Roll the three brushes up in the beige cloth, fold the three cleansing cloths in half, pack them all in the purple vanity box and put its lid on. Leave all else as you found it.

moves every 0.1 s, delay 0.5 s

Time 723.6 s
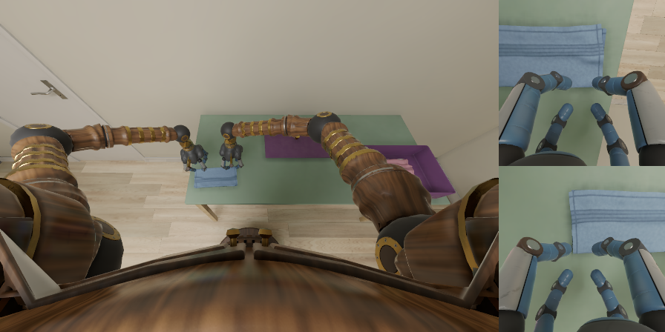C563 R474727373497600493424503565054t500463679i537500679m500536679r463500679e566613344 L422727369504600493434498425054t500537679i536500679m500463679r463500679e359594314 E500562

R499510498501500499500 L500509498
R500507499 L500507499
R500504499 L500504499
L500501499
R501500499
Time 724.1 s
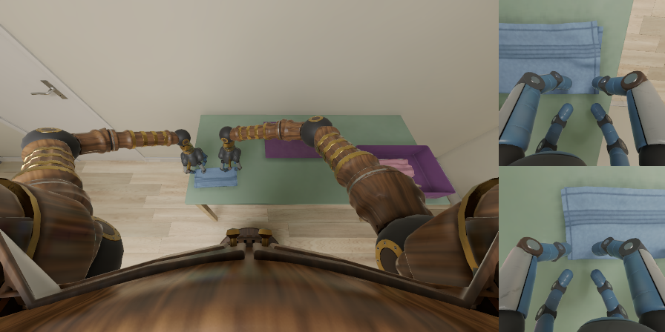C563 R471734372498600492424503565054t500463679i537500679m500536679r463500679e560616342 L420734368503600493434496425054t500537679i536500679m500463679r463500679e361599315 E500562

L501499499
hold
L501499499500500501500
hold
R502499499
R503499499
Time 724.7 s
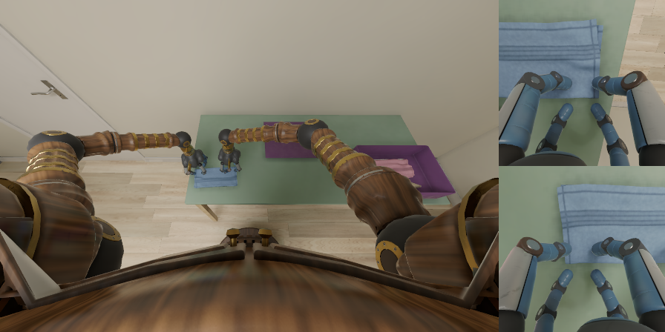C563 R471737372499600493425503566054t500463679i537500679m500536679r463500679e557618341 L420738368503600493434496425054t500537679i536500679m500463679r463500679e362601314 E500562

hold
hold
hold
R501500499 L501500499
R501501499 L501502499
